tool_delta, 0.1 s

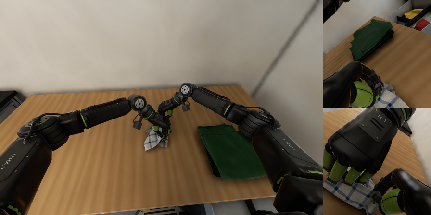R 19 549 430, -1 100 -10, -100 -1 4, 0, tips 16 47 121, 21 59 126, 5 56 125, -12 52 122, -28 53 109. L 0 538 322, -1 99 -10, -100 -1 4, 0, tips 16 -47 121, 23 -59 125, 4 -56 124, -13 -53 122, -28 -55 109. Base. Head -6 46. Camera 1419, 0 72 69, 100 0 0

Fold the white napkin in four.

R501493506500498500500t503520490i499482493m500493496r500500500l500500500 L501492509500498499501t503481490i497517493m501506498r500500500l500500500 E501500
